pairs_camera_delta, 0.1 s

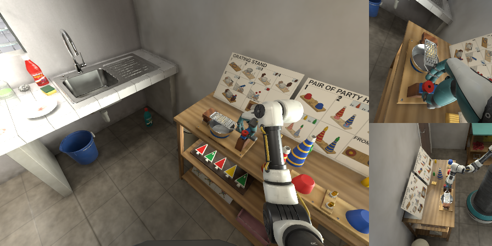R 266 40 704, 2 71 70, -40 -64 66, 29, tips 15 24 125, 24 68 126, 7 68 126, -10 40 66, -22 39 59. Base. Head -1 43. Camera 657, 0 -71 -70

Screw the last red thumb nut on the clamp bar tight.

position x=+1 y=-1 z=+0 rotation rx=-0.6 ry=-21.6 rz=-20.3 grip=-5 thumb thumb_x=+0 thumb_y=+0 thumb_z=+0 index index_x=+0 index_y=-7 index_z=+0 middle middle_x=+0 middle_y=-6 middle_z=+0 ring ring_x=+0 ring_y=+0 ring_z=+0 little little_x=+1 little_y=+0 little_z=+0 | base forward=+0 left=+0 turn_left=+0.0
